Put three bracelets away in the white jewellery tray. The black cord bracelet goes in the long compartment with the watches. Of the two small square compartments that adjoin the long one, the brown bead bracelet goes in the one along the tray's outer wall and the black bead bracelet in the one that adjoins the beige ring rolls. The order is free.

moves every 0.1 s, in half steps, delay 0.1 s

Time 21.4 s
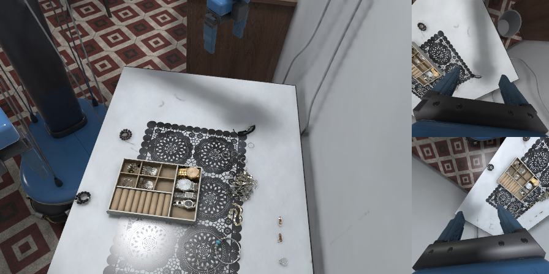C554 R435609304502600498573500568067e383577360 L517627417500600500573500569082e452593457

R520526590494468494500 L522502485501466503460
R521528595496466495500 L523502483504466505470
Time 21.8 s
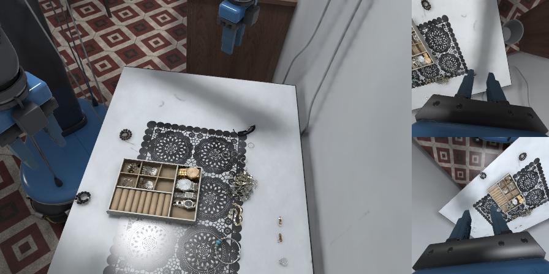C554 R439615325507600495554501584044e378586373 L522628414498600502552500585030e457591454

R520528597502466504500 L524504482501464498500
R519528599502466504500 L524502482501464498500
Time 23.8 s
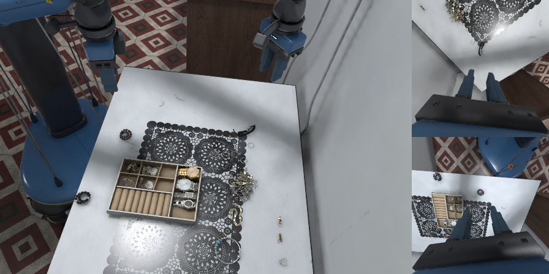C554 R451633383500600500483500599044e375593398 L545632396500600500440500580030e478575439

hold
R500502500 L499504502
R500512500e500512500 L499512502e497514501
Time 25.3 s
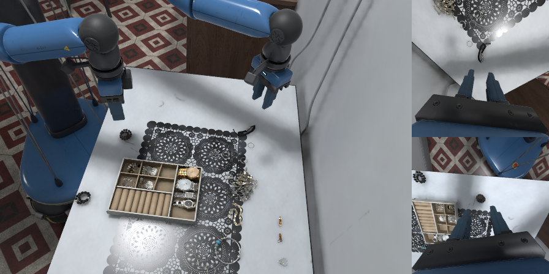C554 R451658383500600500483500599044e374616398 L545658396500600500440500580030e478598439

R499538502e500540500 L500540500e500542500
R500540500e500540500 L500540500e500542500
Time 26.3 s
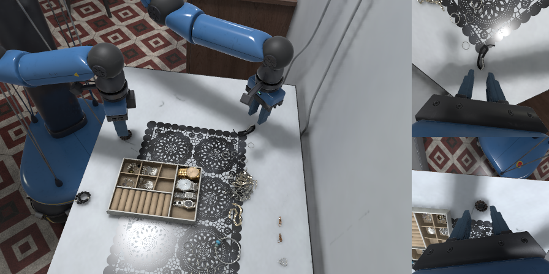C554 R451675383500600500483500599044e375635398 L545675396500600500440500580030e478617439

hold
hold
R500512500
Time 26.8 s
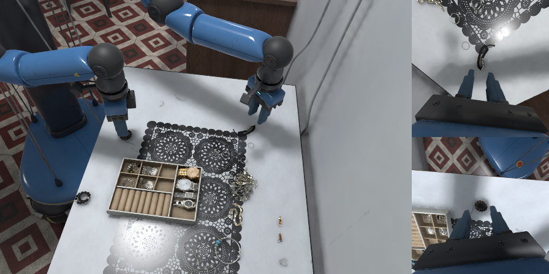C554 R451676383500600500483500599044e375635398 L545675396500600500440500580030e478617439

R498536503500500500494
R499530502
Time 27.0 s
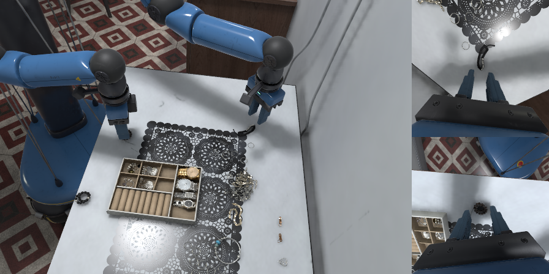C554 R451680383500600500483500599044e374635398 L545675396500600500440500580030e478617439

R500526500
R500518500
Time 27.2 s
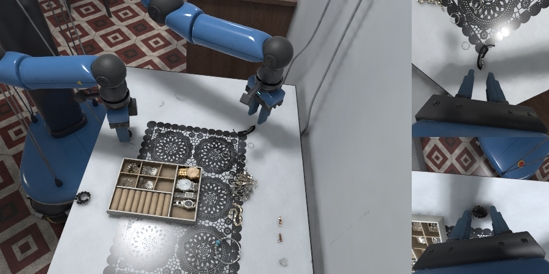C554 R451683384500600500483500599044e373636398 L545675396500600500440500580030e478617439

R500506500500500500494
R500500500
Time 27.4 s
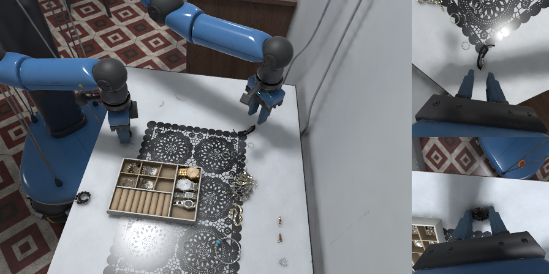C554 R451686384500600500483500599038e373636398 L545675396500600500440500580030e478617439

R500500500500500500494
hold
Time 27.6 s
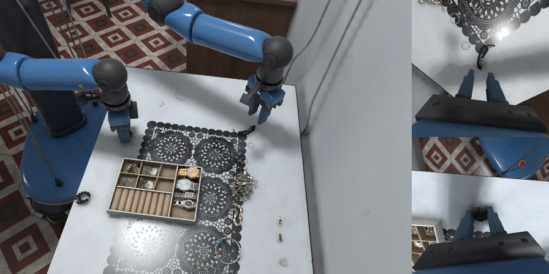C554 R451686384500600500483500599033e373636398 L545675396500600500440500580030e478617439

R500500500500500500494
hold
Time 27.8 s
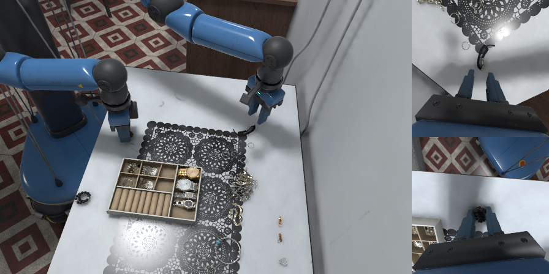C554 R451686384500600500483500599027e373636398 L545675396500600500440500580030e478617439

R500500500500500500494
hold
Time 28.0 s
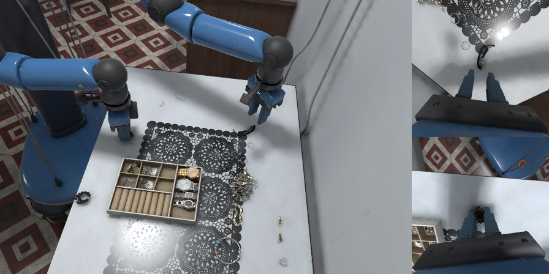C554 R451686384500600500483500599021e373636398 L545675396500600500440500580030e478617439

R500500500500500500494
hold
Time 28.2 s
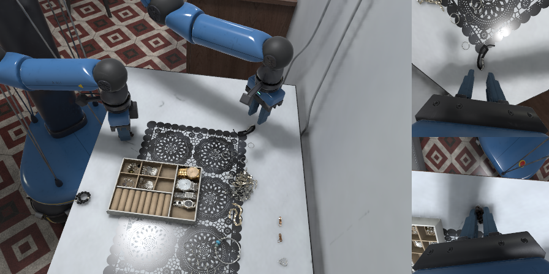C554 R451686384500600500483500599017e373636398 L545675396500600500440500580030e478617439

R499500502500500500494
hold
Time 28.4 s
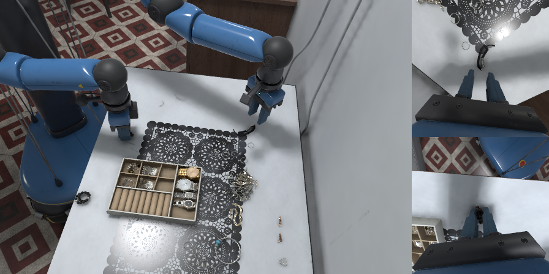C554 R451686384500600500483500599016e373636398 L545675396500600500440500580030e478617439

hold
R500500500
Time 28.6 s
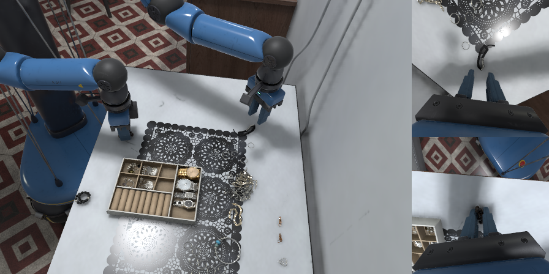C554 R451686384500600500483500599016e373636398 L545675396500600500440500580030e478617439

hold
hold
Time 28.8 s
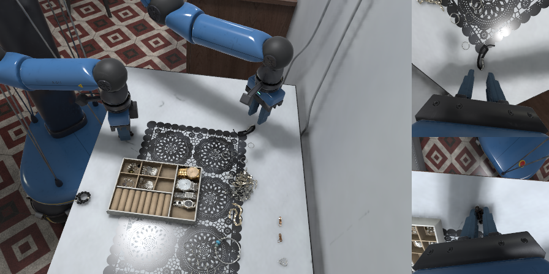C554 R451686384500600500483500599016e373636398 L545675396500600500440500580030e478617439

hold
R501486498
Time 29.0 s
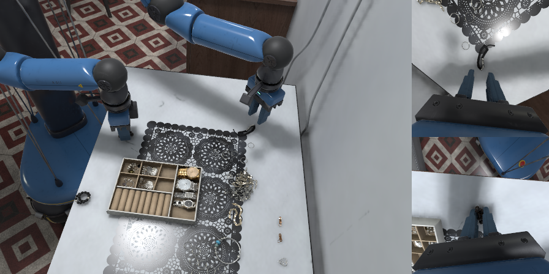C554 R451686384500600500483500599016e373636398 L545675396500600500440500580030e478617439

R504468498500498500500
R506454494500492500500
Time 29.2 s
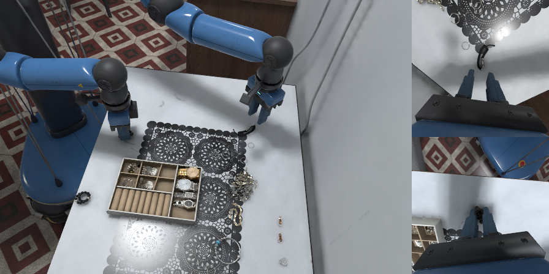C554 R451685384500600500483500599016e373636398 L545675396500600500440500580030e478617439

R512448486500486500500
R530454471500482500500
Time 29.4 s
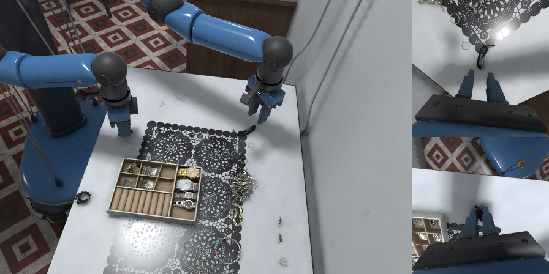C554 R452680383500600500481500598015e375635398 L545675396500600500440500580030e478617439

R547468455500478500495
R558484443500476500500
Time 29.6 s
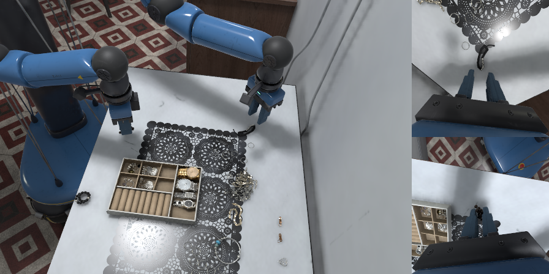C554 R455675380500600500474500597015e379633396 L545675396500600500440500580030e478617439

R565496436500476500500
R568502433498478499500
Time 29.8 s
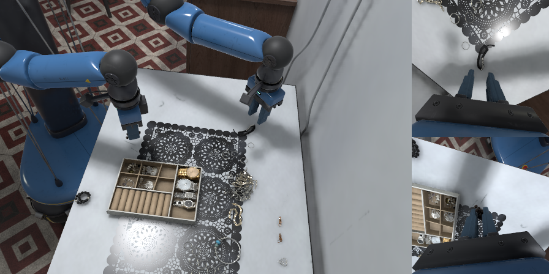C554 R461673374500600500465500594015e385630393 L545675396500600500440500580030e478617439

R568504433498478499500
R565502436498478499500
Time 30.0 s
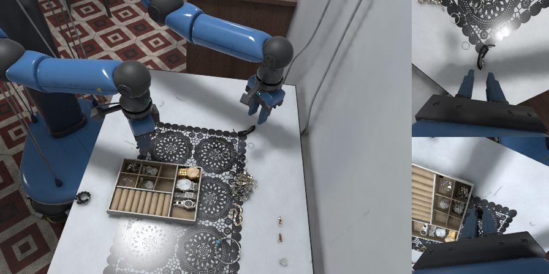C554 R467673368499600501459499591015e393625389 L545675396500600500440500580030e478617439

R558502443499480497500
R545502459499486497500
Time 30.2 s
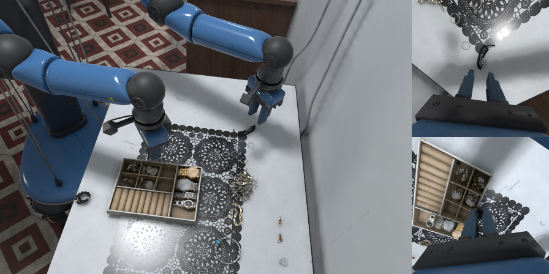C554 R476674359499600500449499586015e401618384 L545675396500600500440500580030e478617439

R528500472498490499500
R513498485
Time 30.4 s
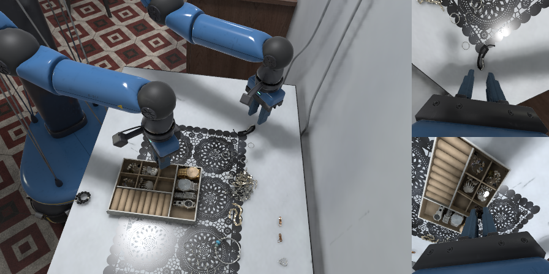C554 R481674355499600500445499583015e406612381 L545675396500600500440500580030e478617439

R505498496
hold
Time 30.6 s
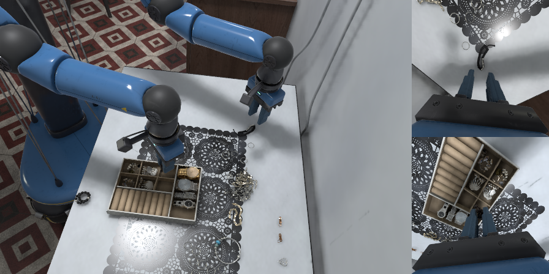C554 R483674352499600500442500582015e409609380 L545675396500600500440500580030e478617439

hold
R499500502
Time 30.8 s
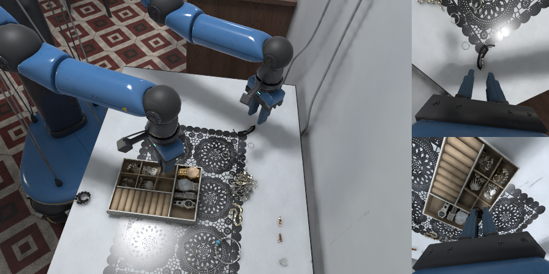C554 R483674352500600500442500582015e409609380 L545675396500600500440500580030e478617439

hold
hold
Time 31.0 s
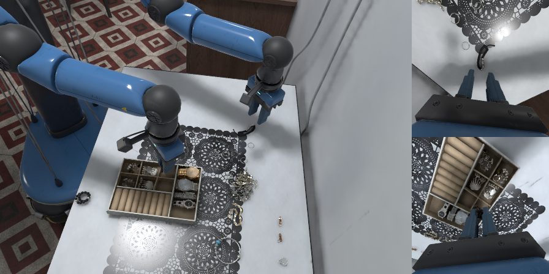C554 R483674352500600499442500582015e408609380 L545675396500600500440500580030e478617439

hold
R503512502
